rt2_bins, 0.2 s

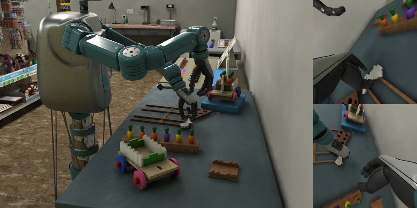R 515 -299 1058, -40 -14 -91, 85 32 -42, 25, tips 14 26 124, 23 67 125, 6 66 125. L 507 -166 891, 0 0 -100, -74 68 0, 19, tips 15 -23 125, 15 -70 125, 7 -43 74. Base. Camera 285 -1472 1403, 6 95 -32, 100 -6 0

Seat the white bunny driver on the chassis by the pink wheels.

0 128 128 128 128 128 128 188 128 128 128 128 128 128 128 128 128 128 128 118 128 128 128 205 128 128 128 128 128 128 128 128 128 128 128 128
